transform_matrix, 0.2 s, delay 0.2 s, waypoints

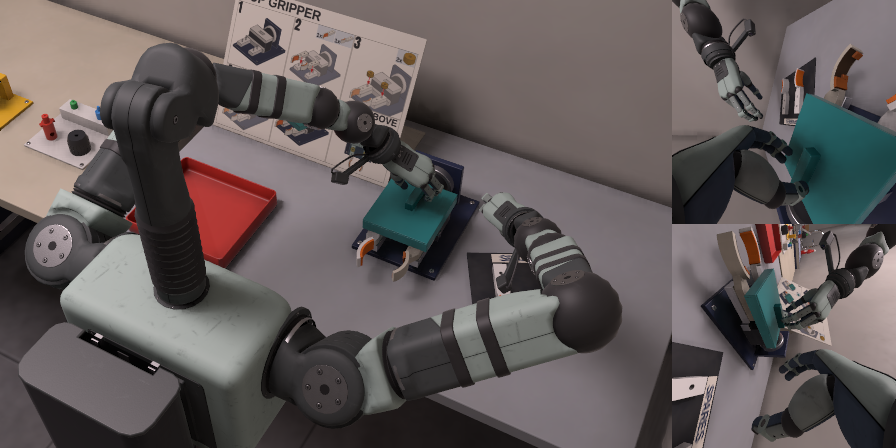R 569 -270 133, 61 -9 -79, 36 91 18, 60, tips 13 3 104, 20 76 105, 5 76 105, -9 34 56. L 582 -94 122, 42 0 -91, 0 100 0, 35, tips 13 -16 104, 20 -63 105, 5 -63 105, -9 -34 56. Base. Camera -416 -481 1173, 60 33 -73, 48 -88 -1
right matrix: -0.706 0.365 0.607 0.569 0.398 0.913 -0.086 -0.270 -0.586 0.181 -0.790 0.133; gripper: 0.060; thumb: 0.013 0.003 0.104; index: 0.020 0.076 0.105; middle: 0.005 0.076 0.105; ring: -0.009 0.034 0.056
left matrix: -0.907 0.000 0.422 0.582 0.002 1.000 0.003 -0.094 -0.422 0.003 -0.907 0.122; gripper: 0.035; thumb: 0.013 -0.016 0.104; index: 0.020 -0.063 0.105; middle: 0.005 -0.063 0.105; ring: -0.009 -0.034 0.056
base: 0.000 0.000 0.000

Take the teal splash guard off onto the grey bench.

right matrix: -0.708 0.364 0.605 0.569 0.400 0.913 -0.082 -0.270 -0.582 0.183 -0.792 0.133; ring: -0.009 0.034 0.055
left matrix: -0.906 0.001 0.424 0.584 0.002 1.000 0.002 -0.094 -0.424 0.003 -0.906 0.107; gripper: 0.021; thumb: 0.013 -0.022 0.104; index: 0.020 -0.055 0.105; middle: 0.005 -0.055 0.105
